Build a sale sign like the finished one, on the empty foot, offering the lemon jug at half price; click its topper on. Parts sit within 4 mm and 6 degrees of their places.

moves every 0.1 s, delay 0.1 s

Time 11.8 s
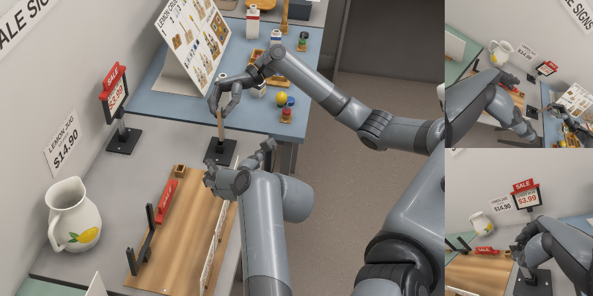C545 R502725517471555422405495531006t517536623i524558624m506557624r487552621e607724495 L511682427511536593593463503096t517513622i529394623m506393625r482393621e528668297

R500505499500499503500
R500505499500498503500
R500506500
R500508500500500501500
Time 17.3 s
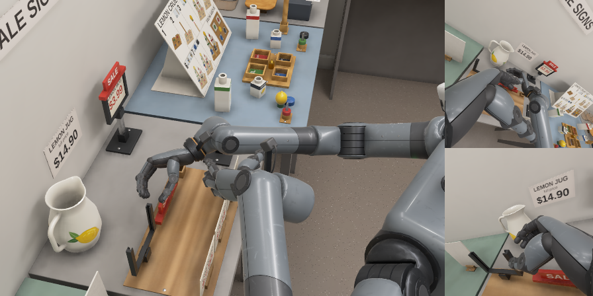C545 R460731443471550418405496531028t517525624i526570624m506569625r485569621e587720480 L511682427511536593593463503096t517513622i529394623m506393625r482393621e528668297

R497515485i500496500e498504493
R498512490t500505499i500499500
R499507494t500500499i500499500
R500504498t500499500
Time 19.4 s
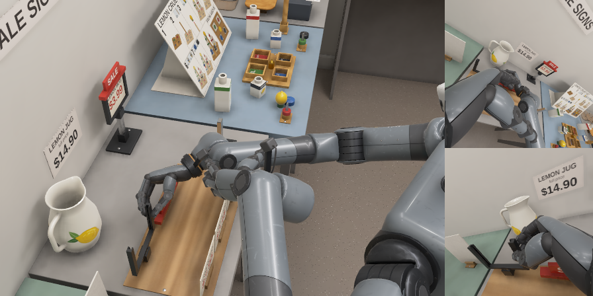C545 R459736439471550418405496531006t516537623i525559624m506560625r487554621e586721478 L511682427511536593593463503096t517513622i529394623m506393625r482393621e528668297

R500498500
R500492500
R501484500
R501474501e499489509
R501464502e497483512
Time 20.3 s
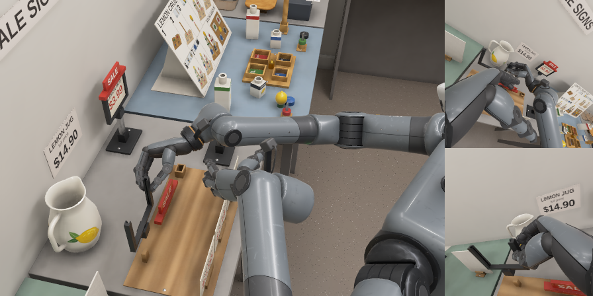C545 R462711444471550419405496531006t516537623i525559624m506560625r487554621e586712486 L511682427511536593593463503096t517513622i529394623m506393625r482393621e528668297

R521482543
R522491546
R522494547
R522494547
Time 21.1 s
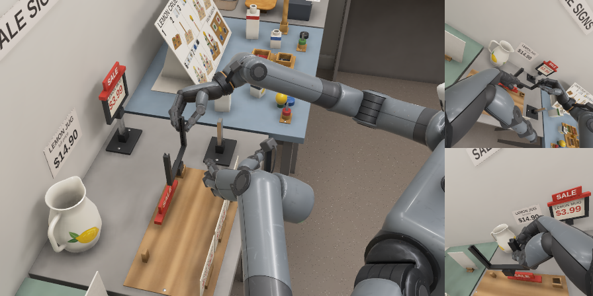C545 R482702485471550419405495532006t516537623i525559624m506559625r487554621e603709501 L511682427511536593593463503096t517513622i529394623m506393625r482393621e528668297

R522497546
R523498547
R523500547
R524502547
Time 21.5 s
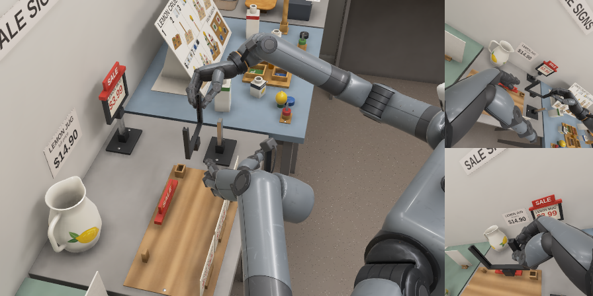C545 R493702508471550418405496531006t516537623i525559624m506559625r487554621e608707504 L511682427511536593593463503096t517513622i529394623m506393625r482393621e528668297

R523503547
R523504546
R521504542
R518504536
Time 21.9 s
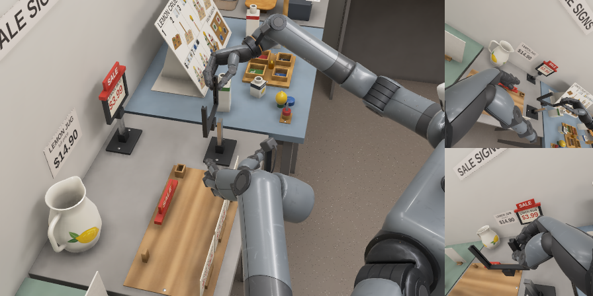C545 R502703526471550418405496531006t516537623i525559624m506559625r487554621e609703506 L511682427511536593593463503096t517513622i529394623m506393625r482393621e528668297

R512502525
R508502515
hold
hold
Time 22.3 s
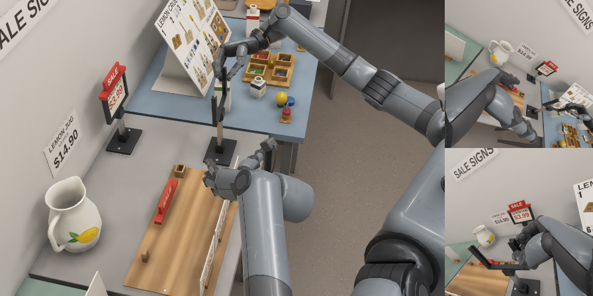C545 R506704533471550418405496531006t516537623i525559624m506559625r487554621e608700507 L511682427511536593593463503096t517513622i529394623m506393625r482393621e528668297

hold
R500500500
Rt508533484i498479491
R501501499499501500500
R501503498499502501500e510505502
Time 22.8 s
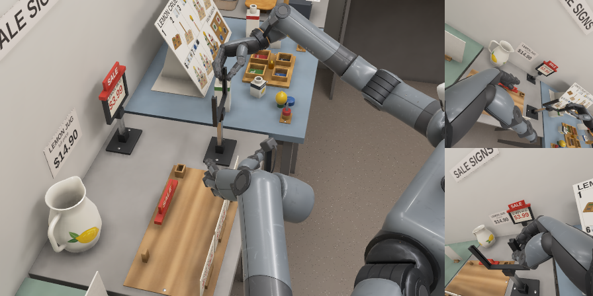C545 R506704533471550418405496531006t517537623i525559624m506559625r487554621e609701507 L511682427511536593593463503096t517513622i529394623m506393625r482393621e528668297

R502504498499502502500
R502504499499502501500
R501506499
R500508499
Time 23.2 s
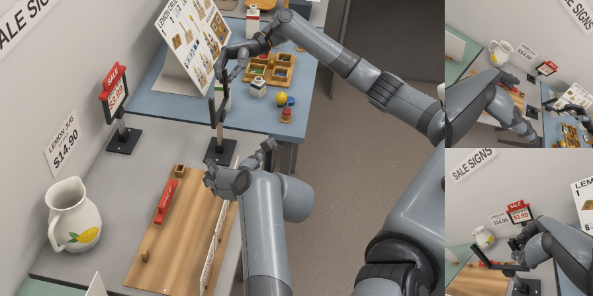C545 R506706532467548419406495534006t518537623i525559625m506559625r487554621e612703507 L511682427511536593593463503096t517513622i529394623m506393625r482393621e528668297

R499512500
R500515500t505532484i498479490
R500516499500500500500
R498516497
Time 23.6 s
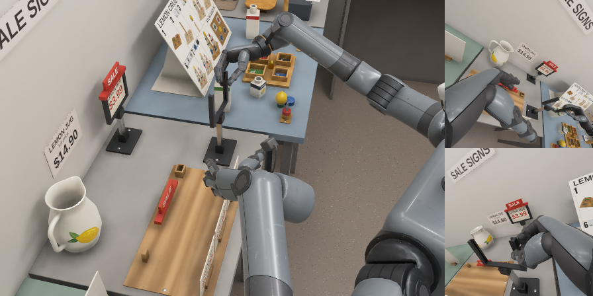C545 R507709534466548419407494535005t518537623i525559624m506559625r487554621e613705507 L511682427511536593593464503096t517513622i529394623m506393625r482393621e528667297

R495514494 L497501499
Rt504534482i498480491m500488494
R495510491
R495509491 L498500498
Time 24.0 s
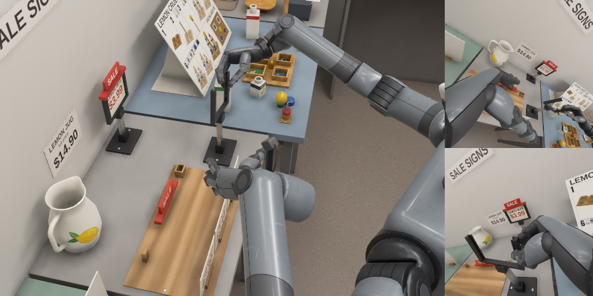C545 R507711534465548419407493536005t518538623i525560624m506559625r487554621e612705507 L511682428511536593593464503096t517513622i529394623m506393625r482393621e528668297

hold
R498501498t502524488i499491497m500485494
R503499502t500513494i499493497m500485493 L501499502
hold
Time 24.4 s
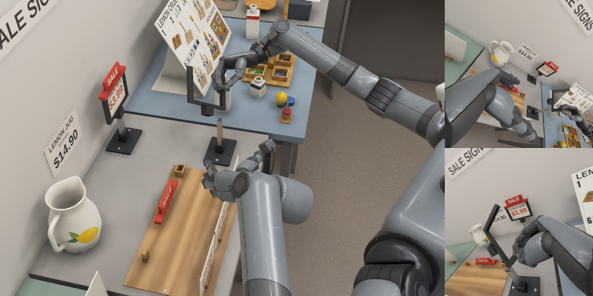C545 R505713531467548419406494534000t519545620i524554623m506562626r487554621e612706506 L510682426511536593593463503096t517513622i529394623m506393625r482393621e529668296

R503499502i499491496 L502500502
Rt500516493i499490496m500484493r500499500
hold
L500500499
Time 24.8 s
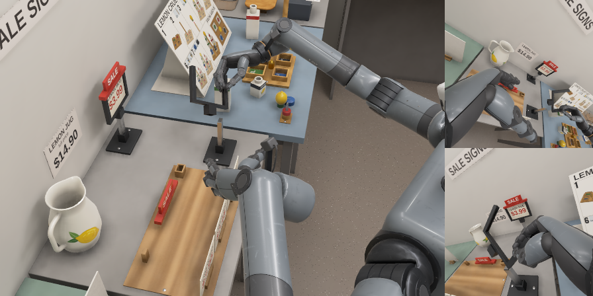C545 R506713532467548419406494535000t519543621i524554623m506561626r487553621e613706507 L511682427511536593593463503096t517513622i529394623m506393625r482393621e528667297

R499500499 L500500499
Rt501519492i499490496r500499500
hold
Ri499489495m500484492
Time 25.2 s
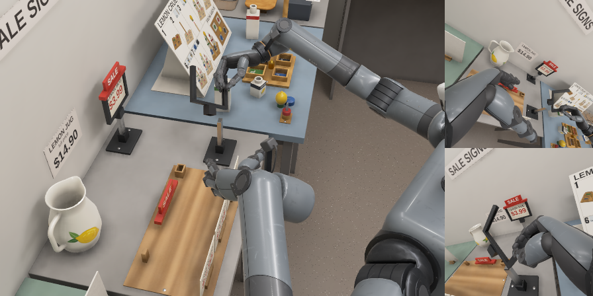C545 R506713532467548419406494535000t519543621i524553623m506561626r487552621e612706506 L511682427511536593593463503096t517513622i529394623m506393625r482393621e528668297

hold
hold
hold
R500494500
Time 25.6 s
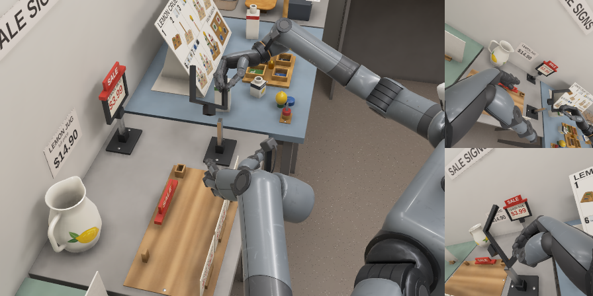C545 R506713532467548419406494535000t519543622i524553623m506561626r487552621e612706506 L511682427511536593593463503096t517513622i529394623m506393625r482393621e528668297

R500488500501499500500m500483491
R500484500505498501500
R500485500509496502500
R500489499512494503500
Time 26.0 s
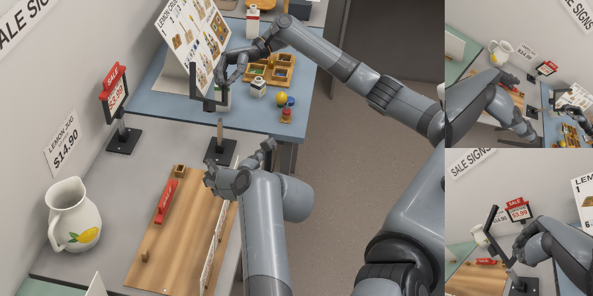C545 R506708532468552421406492532000t519543622i524553623m506561626r487552621e611703507 L511682427511536593593463503096t517513622i529394623m506393625r482393621e528668297

R501495498514492504500
R500497498515492504500
R500498498514493504500
R501497498514492504500
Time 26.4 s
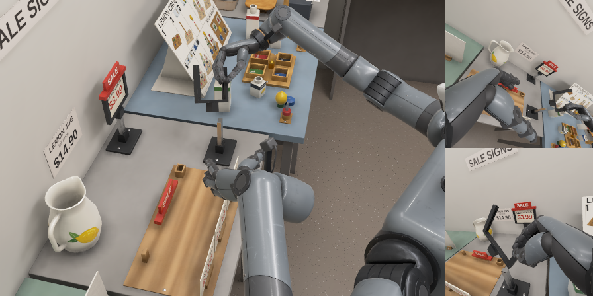C545 R506706532474568432403480517000t519543622i524553623m506561626r487552621e609700507 L511682427511536593593463503096t517513622i529394623m506393625r482393621e528668297

R501497498515492503500
R500498498515492503500
R500498497515492504500
R501498497515493504500
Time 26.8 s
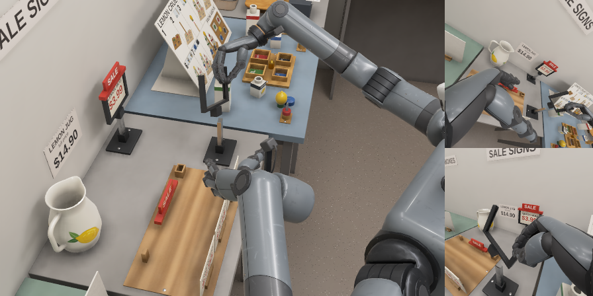C545 R507706532477580444404474502000t519543622i524553623m506561626r487552621e608698507 L511682427511536593593463503096t517513622i529394623m506393625r482393621e528668297

R501498498514493504500
R501497498514492504500
R501498497514492504500t500518492m500482491
R501499497513493503500
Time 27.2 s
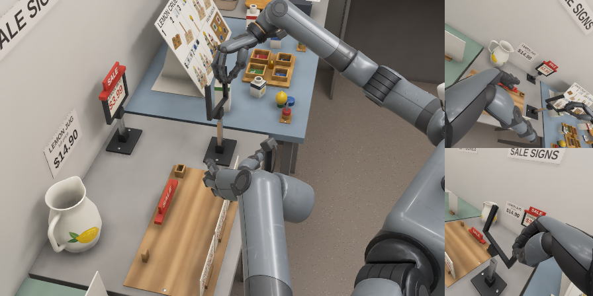C545 R507705531478589461406470484000t519543622i524553623m506561626r487552621e609697508 L511682427511536593593463503096t517513622i529394623m506393625r482393621e528668297

R501499498512494503500
R501498499509496502500
R501499499505498501500
hold
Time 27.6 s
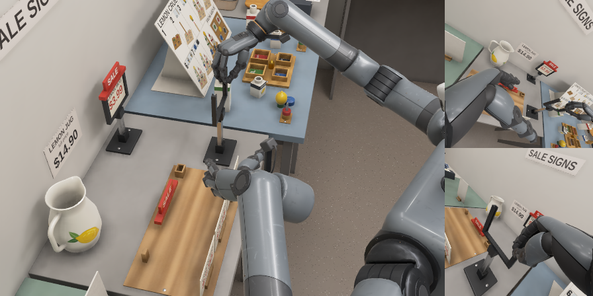C545 R507705531477594474409470472000t518543622i524553623m506561626r487552621e610697508 L511682427511536593593463503096t517513622i529394623m506393625r482393621e528668297

R500500500500499500500
hold
hold
R500501499500501500500
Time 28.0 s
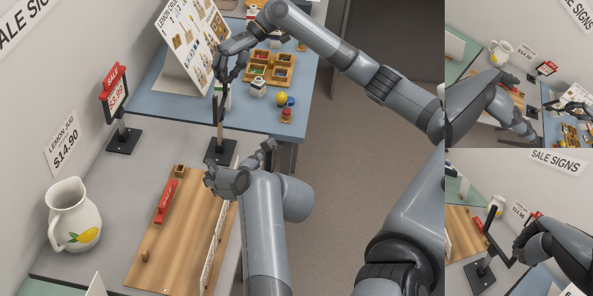C545 R507705531477594474409470471000t518543622i524553623m506561626r487552621e609697508 L511682427511536593593463503096t517513622i529394623m506393625r482393621e528668297

R500503499500502501500m500481490
R500504499
R500504499
R500503499500501500500i499489495
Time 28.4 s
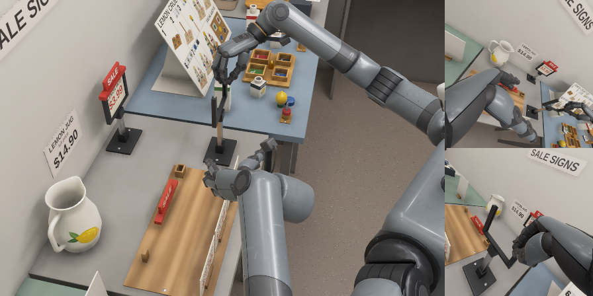C545 R507707530476594475409469473000t518543622i524553623m506561626r487552621e611699508 L511682427511536593593463503096t517513622i529394623m506393625r482393621e528668297

R500501499t500519492
Rt500520491i499488494m500481489
Rm500480489
Rt501521490i499488494
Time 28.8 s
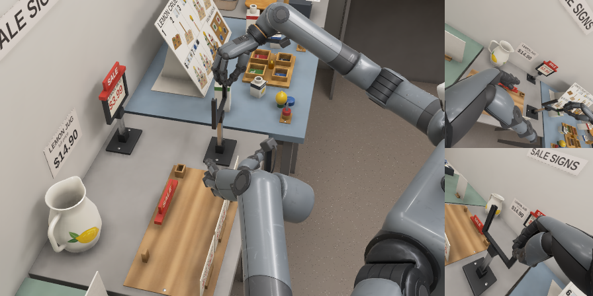C545 R507707530476594475409469473000t518543622i524552622m506560626r487552621e611700508 L511682427511536593593463503096t517513622i529394623m506393625r482393621e528668297

R500500500t501522490
R500501500i499487494
R500502500m500480488e502497502
R500503500e502499501
R501503500
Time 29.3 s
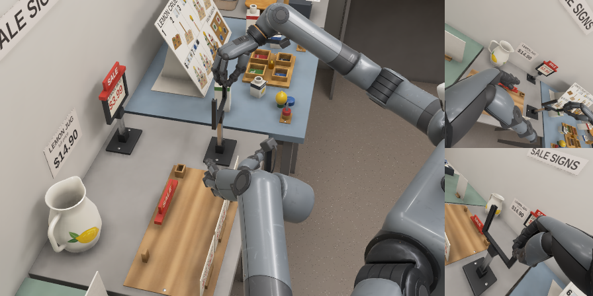C545 R507708530476594475409469473000t518542622i524552623m506560626r487552621e612699508 L511682427511536593593463503096t517513622i529394623m506393625r482393621e528668297

R501503499
R500501500
Rt501524489
Rt501524488m500479488
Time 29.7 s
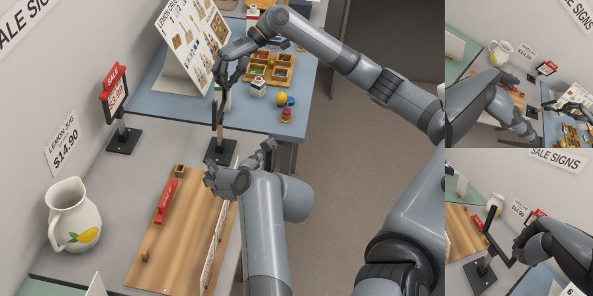C545 R507709530476594475409469473000t518542622i524552623m506560626r487552621e612700508 L511682427511536593593463503096t517513622i529394623m506393625r482393621e528668297

Rt501525488i499486493
R500501500t502526487
R500505500499500499500
R500509500
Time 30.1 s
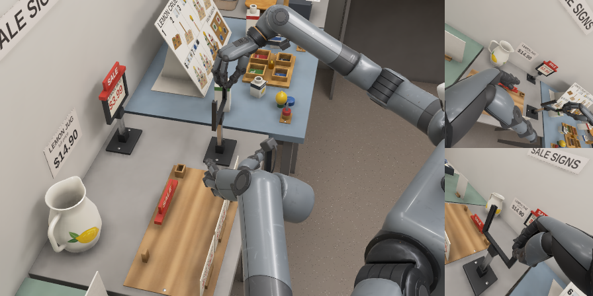C545 R507710530477594474408470474000t518542622i524552622m506560626r487552621e612700508 L511682427511536593593463503096t517513622i529394623m506393625r482393621e528668297

R500511500499501499500
R500511501
R500507501500500499500
Rm500478487
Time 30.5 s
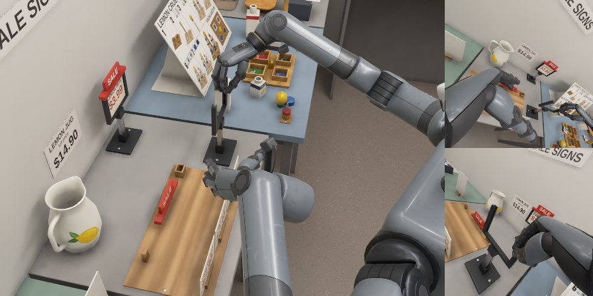C545 R507714531478594474408471474000t518542622i524552622m506560626r487552621e612702508 L511682427511536593593463503096t517513622i529394623m506393625r482393621e528668297

hold
hold
R501500500t501523489i499487494m500481489
Rt500511496i500494498m500490496
Rt500499500i500501500m500500501
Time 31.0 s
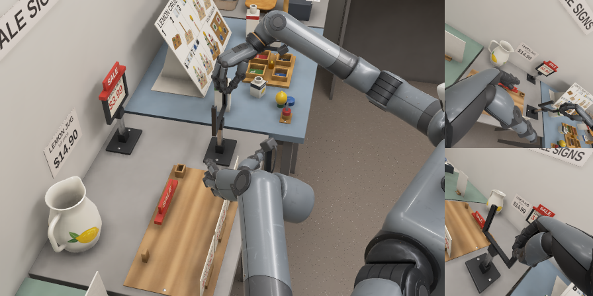C545 R507714530478594474408471474000t518542622i524552623m506561626r487552621e612701508 L511682427511536593593463503096t517513622i529394623m506393625r482393621e528668297

Rm500501500r500501500
R500499499t500498500i500503500m500501499r500502500
Rt500498500i500503500m500501499r500503500
R500499500t500496500i500504500m500503499r500505500
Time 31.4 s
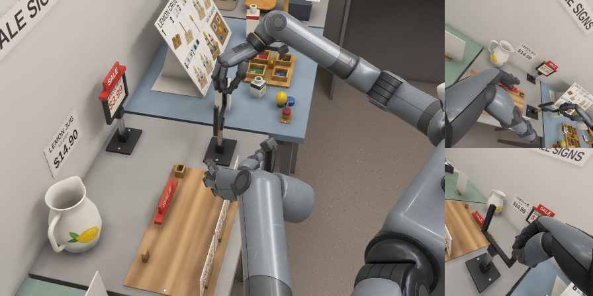C545 R507714530478594474408471474002t519540622i524554623m506563626r487553621e612701508 L511682427511536593593463503096t517513622i529394623m506393625r482393621e528668297

Rt499486500i501512501m500508498r499509500
Rt498483501i501515502m500510499r499513500
Rm500506499r499511500
Ri501507501m500502500r499510500
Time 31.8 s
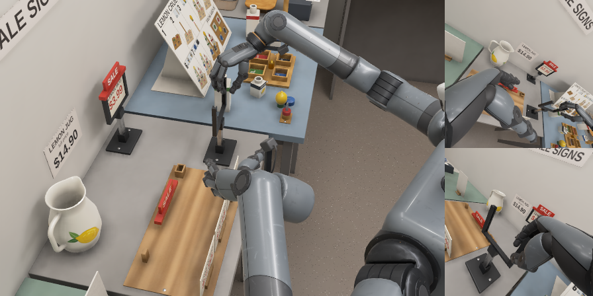C545 R507714530478594474408471474030t517524623i526569624m506572625r486566621e612701508 L511682427511536593593463503096t517513622i529394623m506393625r482393621e528668297

hold
R500497500
R500492501
R501482501
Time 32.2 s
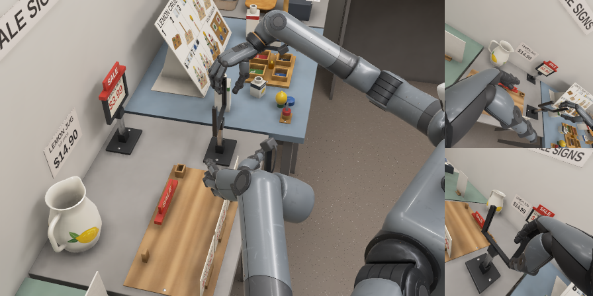C545 R507713530478594474408471474034t517522623i526572625m506572625r485572621e611701508 L511682427511536593593463503096t517513622i529394623m506393625r482393621e528668297

R501470502
R501460501
R501456498499501500500
R502463487496502499500t500504500i500495500m500495500r500496500
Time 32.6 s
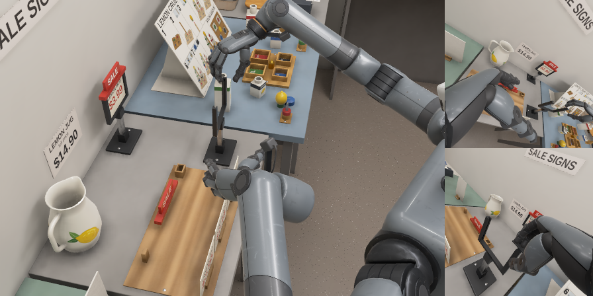C545 R507699531478594474408471475034t516522623i526572625m506572625r485572621e609693509 L511682427511536593593463503096t517513622i529394623m506393625r482393621e528668297

R505484469492504498500t501508499i500496499m500498499r500495500e515505505
R507501457489505498500t500501500i500499500m500499500r500499500e525522504
R508507453488506498500t500503500i500498500m500498500r500498500e524526502
R508508453488506498500t501515496i499491498m500494499e523524500
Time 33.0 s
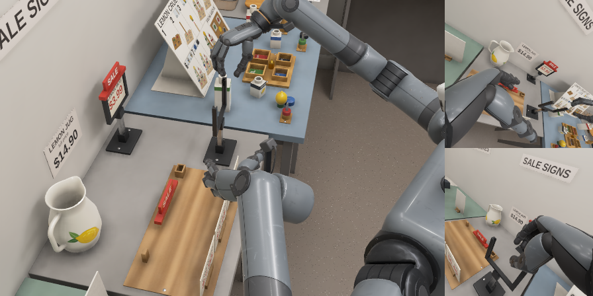C545 R510693513478590462405471486027t517526623i525569624m506569625r485569621e617699510 L511682427511536593593463503096t517513622i529394623m506393625r482393621e528668297

R507509451488506498500t500499500i500500501m500499500e521522499
R506509452488506498500t501508498i500495499m500497499e518520498
R505511452487506498500t499492502i500504501m500501501
R504514454487505498500
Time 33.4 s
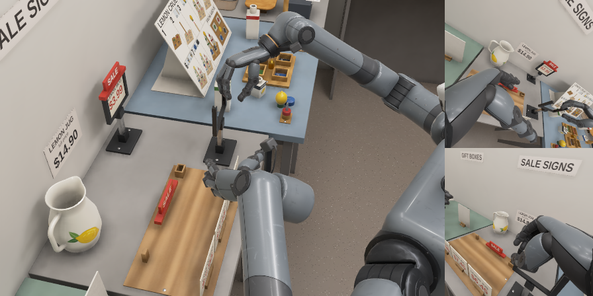C545 R512697494476584450404472499015t517533622i525564624m506566624r486567621e625708509 L511682427511536593593463503096t517513622i529394623m506393625r482393621e528668297

R501519455488505498500
R498524458488506498500i500501500
R495528461488506498500
R493532463488505498500
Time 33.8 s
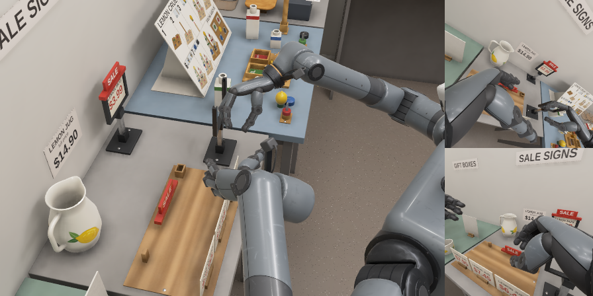C545 R512707473473573437404477513024t516527623i525567625m506567625r486567621e629718505 L511682427511536593593463503096t517513622i529394623m506393625r482393621e528668297

R491534464489505498500
R490534467490505498500
R491531471491505499500
R493526476493504499500
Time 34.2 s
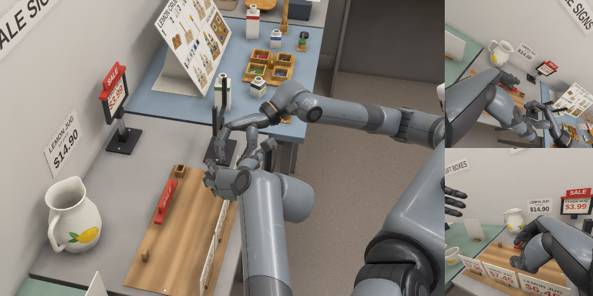C545 R508720459471564429404482523024t516526623i525567624m506567625r486567621e629729498 L511682427511536593593463503096t517513622i529394623m506393625r482393621e528668297

R495517484495502499500
R497509492497501500500
R499504497499501500500
R500501499
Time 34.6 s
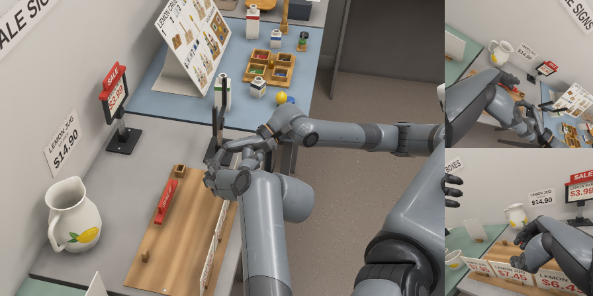C545 R506727453469559426405484527024t516526623i525567624m506567625r486567621e629733495 L511682427511536593593463503096t517513622i529394623m506393625r482393621e528668297

hold
hold
R499504498
R498510495
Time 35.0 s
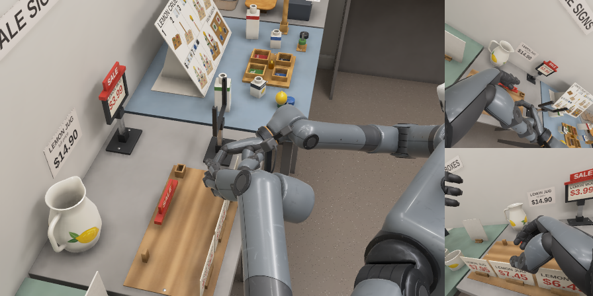C545 R506728453469559426405484527024t516526623i525567624m506567625r486567621e628734494 L511682427511536593593463503096t517513622i529394623m506393625r482393621e528668297

R496517490500500499500
R495523486500499499500t501502500i500498500m500497500r500498500
R494525484i500499500m500499500r500496500
R495523485t501510498i500495499m500497499
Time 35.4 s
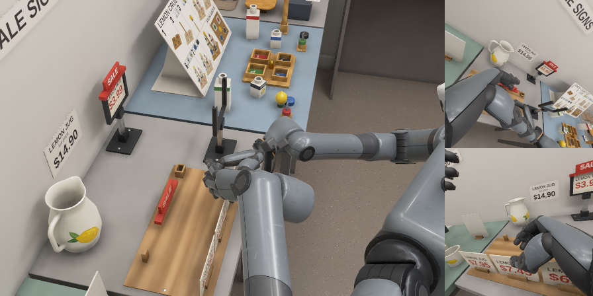C545 R504737447470560425405485526021t517528623i525566624m506565625r486565621e627737490 L511682427511536593593463503096t517513622i529394623m506393625r482393621e528668297

R497518489t500503500i500497500m500497500
R499512493t500506499i500497499m500497499
R499505496t500497501i500500501m500499500
Rt500503500i500498500m500499500
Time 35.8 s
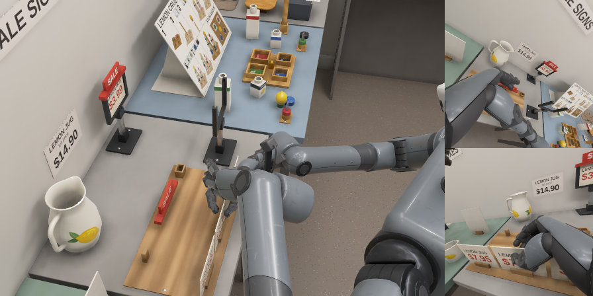C545 R503743444470560425405485526013t517533623i525562624m506562624r486563621e627740487 L511682427511536593593463503096t517513622i529394623m506393625r482393621e528668297

R500500500t501511497i499493498m500496499
Rt500501500i500499500m500499500r500497500
Rt500506498i500496499m500498499r501493500
Rt499497502i500500501m500497501r500497500
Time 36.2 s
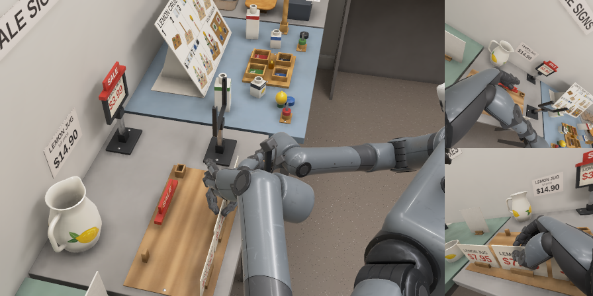C545 R503743443470560425405485526004t517539621i525558623m506560624r486559621e627740487 L511682427511536593593463503096t517513622i529394623m506393625r482393621e528668297

Ri500498501r500496500
Rt500499502i500499501m500496501r500496500
Rt500502501i500496500m500495500
Rt500504500i500495500m500495500r500495500
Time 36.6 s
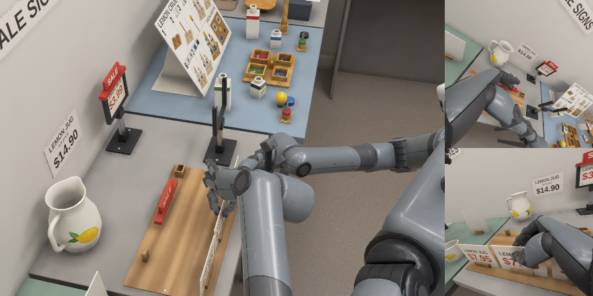C545 R503743444470560425405485526002t517537624i524557625m506555625r487555621e627740487 L511682427511536593593463503096t517513622i529394623m506393625r482393621e528668297

Rt500505500i500495500m500496500
Rt501505498i500498499m500499499r500495500
Rt502515494i500494496m500496497
Rt503524489i499489494m500494496r500497499
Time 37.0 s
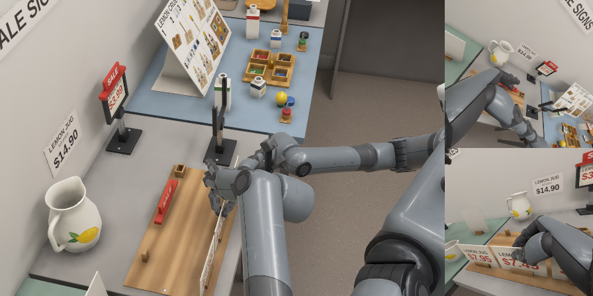C545 R503743444470560426405485526000t517539623i524554624m506553624r487552621e627740487 L511682427511536593593463503096t517513622i529394623m506393625r482393621e528668297

Rt503525488i499487494m500493496r500496498
Rt503523490r500495498
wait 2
R500494500
R500485500
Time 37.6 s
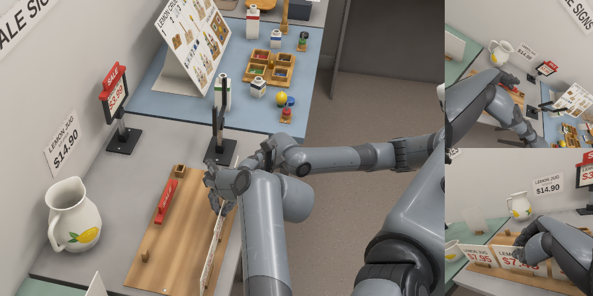C545 R503742444470560426405485526000t517541623i524554624m506553624r487551621e627740488 L511682427511536593593463503096t517513622i529394623m506393625r482393621e528668297

R501472500
R501461500
R501453500500500499500
R500449501
